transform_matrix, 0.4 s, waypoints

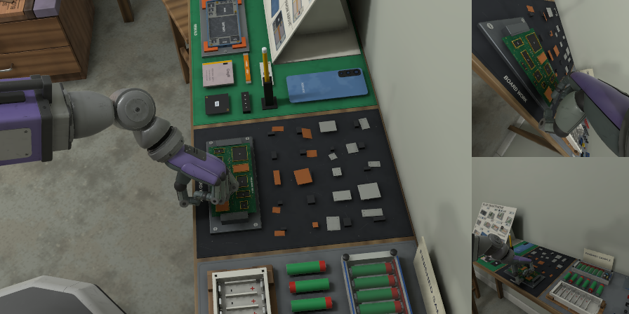R 581 -57 31, -18 -42 -89, 97 -23 -9, 10, tips 17 28 105, 17 68 106, 7 36 87, -8 31 78, -18 32 71. Base. Camera 553 -608 908, 10 58 -81, 95 -30 -10
matrix: 0.172 0.968 -0.182 0.581 0.875 -0.235 -0.423 -0.057 -0.452 -0.086 -0.888 0.031; gripper: 0.010; thumb: 0.017 0.028 0.105; index: 0.017 0.068 0.106; middle: 0.007 0.036 0.087; ring: -0.008 0.031 0.078; little: -0.018 0.032 0.071
base: 0.000 0.000 0.000

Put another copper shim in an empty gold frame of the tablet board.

matrix: -0.189 0.981 0.047 0.629 0.851 0.187 -0.491 -0.056 -0.490 -0.053 -0.870 0.041; gripper: 0.015; thumb: 0.017 0.025 0.104; index: 0.017 0.071 0.106; middle: 0.006 0.036 0.086
